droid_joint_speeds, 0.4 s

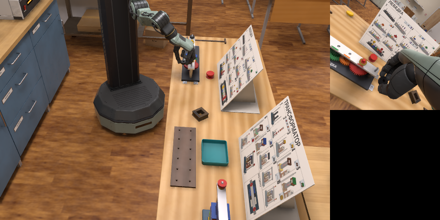R joints 5 37 74 33 -93 -57, 731 61 135, 0 -1 -100, 51 86 0, 20, tips 19 35 149, 31 74 150, 8 74 149, -13 52 67. Torso joints 681. Base. Camera 1963 -674 1053, -67 34 -66, 44 90 2

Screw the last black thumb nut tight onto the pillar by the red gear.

[-0.18, 0.06, -0.12, 0.00, 0.03, -0.07, 0.96, 0.002, 0.003, -0.002, -0.001, -0.001, -0.003, 0.000, 0.000, 0.000, 0.000, 0.000, 0.000, 0.000, 0.000, 0.000, 0.000]
